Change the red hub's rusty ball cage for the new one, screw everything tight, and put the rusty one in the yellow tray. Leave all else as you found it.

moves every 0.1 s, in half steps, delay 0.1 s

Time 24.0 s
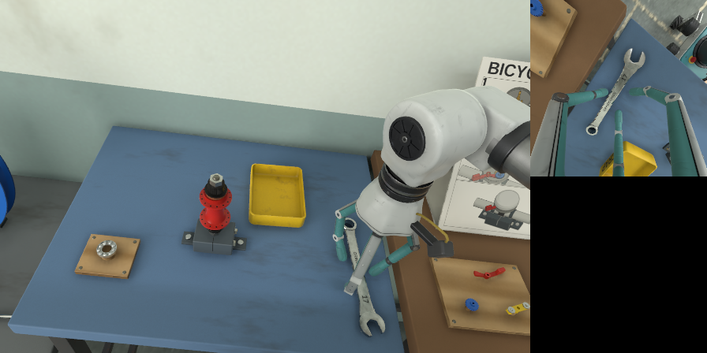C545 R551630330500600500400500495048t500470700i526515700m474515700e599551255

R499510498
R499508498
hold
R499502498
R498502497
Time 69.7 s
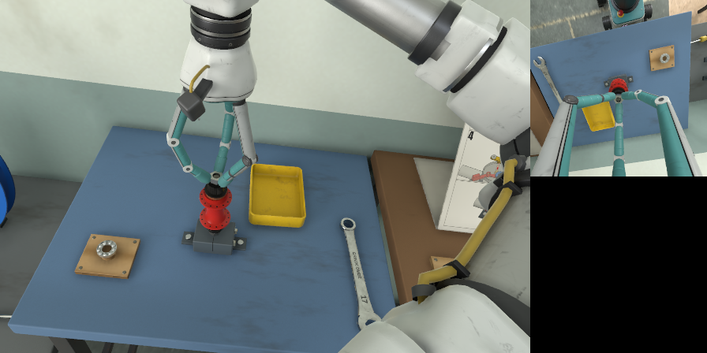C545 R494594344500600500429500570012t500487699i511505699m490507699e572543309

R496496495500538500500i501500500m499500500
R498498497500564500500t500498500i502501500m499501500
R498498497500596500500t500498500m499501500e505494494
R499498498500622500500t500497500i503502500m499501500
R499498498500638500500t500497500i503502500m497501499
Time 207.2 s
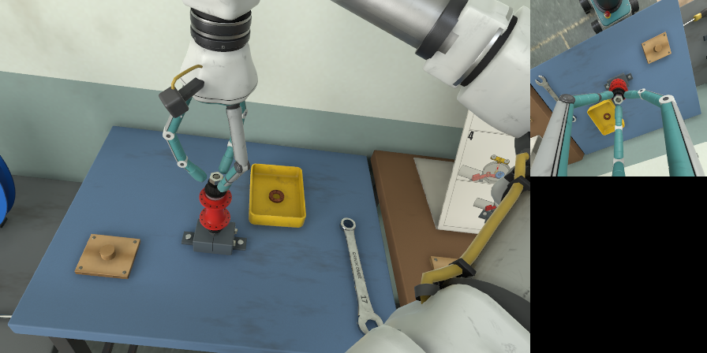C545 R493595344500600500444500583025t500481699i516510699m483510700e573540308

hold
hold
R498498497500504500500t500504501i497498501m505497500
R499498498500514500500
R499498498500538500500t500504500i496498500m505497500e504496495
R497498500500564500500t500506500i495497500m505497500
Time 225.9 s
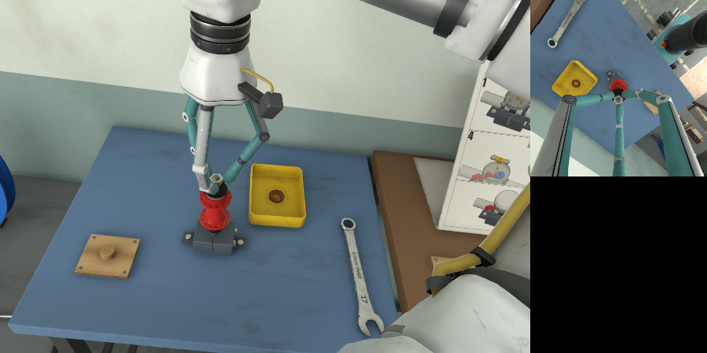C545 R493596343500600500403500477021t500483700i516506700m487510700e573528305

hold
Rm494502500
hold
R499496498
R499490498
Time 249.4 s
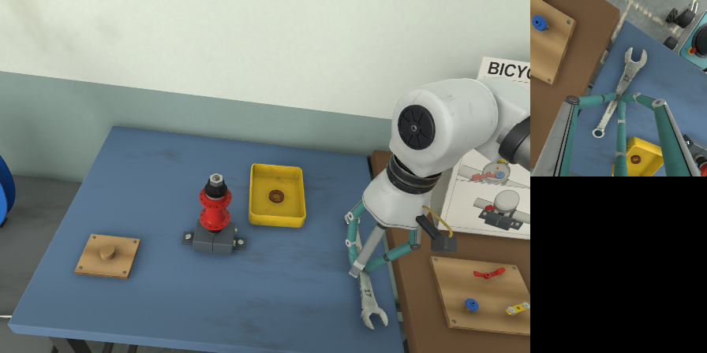C545 R553628331500600500400500507007t500488700i506507701m499508700e599548255

R499512498
hold
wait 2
R496498498t500533485i462474475m535473476
Rt500518491i478483486m519483487
Rt500495498i504498496m492499497
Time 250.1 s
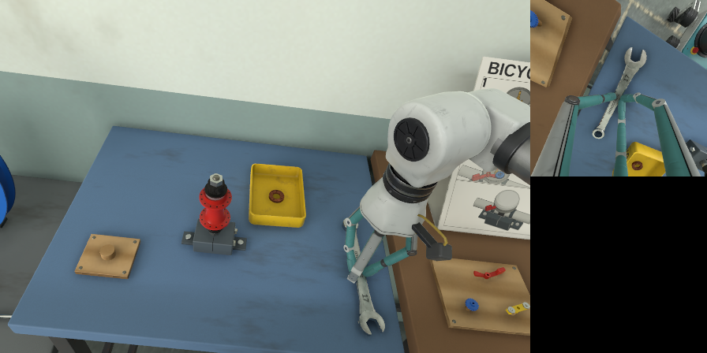C545 R553631331500600500400500507007t500488700i506507701m499508699e599548255

R499496498t500483500i520508499m476508500
Rt500482501m476509502
R499496498t500486501i517509502
Rt500496501i506503501
Rt500501500i502501500
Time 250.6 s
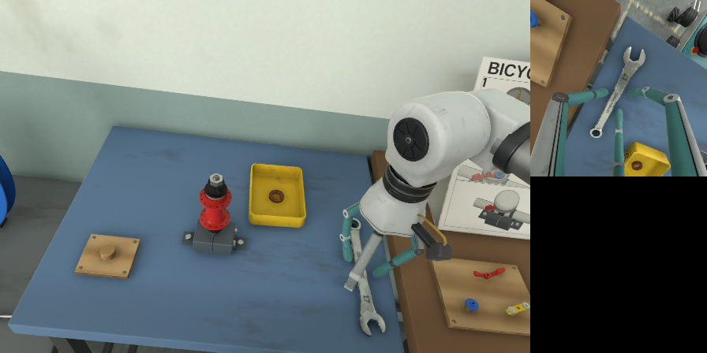C545 R553631331500600500400500507046t500469699i525514699m476515700e599548256

R498494497t500501500
R498488497
R499476498
R497458500
R497434500
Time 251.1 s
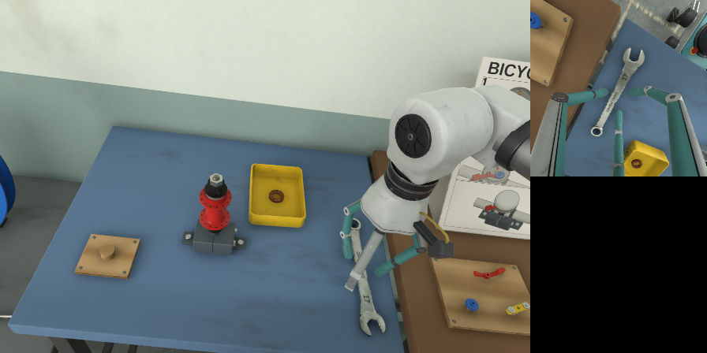C545 R553629331501600500400500507048t500469699i527515699m474515700e599548255

R496406498
R498388497
R498384497
R498394497
R496420498
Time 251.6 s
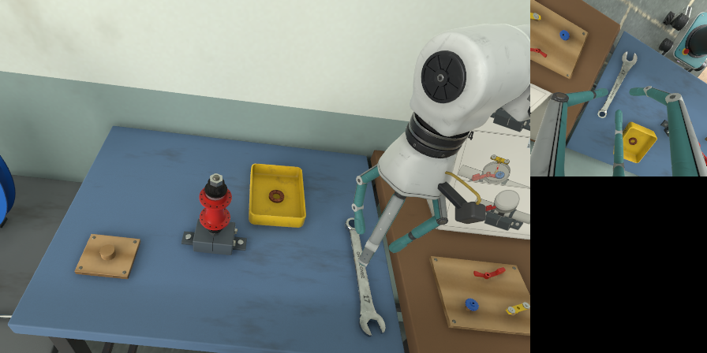C545 R553610331500600501400500507048t500469699i527515699m474515700e599546255

R497444500
hold
hold
R498494497
hold
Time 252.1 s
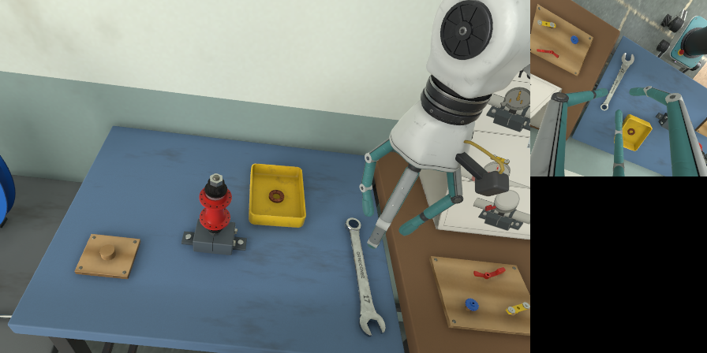C545 R553601331500600500400500507048t500469699i527515699m474515700e599545257

hold
hold
hold
hold
hold
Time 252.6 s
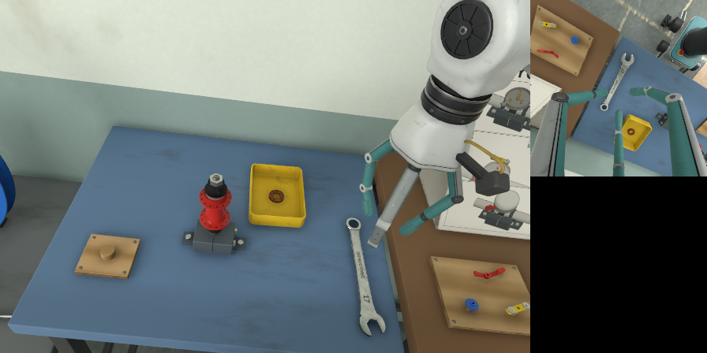C545 R553601331500600500400500507048t500469699i527515699m474515700e599545257

hold
hold
hold
hold
hold
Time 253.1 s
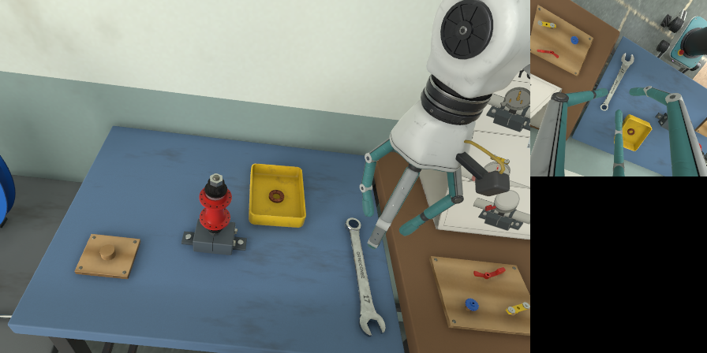C545 R553601331500600500400500507048t500469699i527515699m474515700e599545257

done
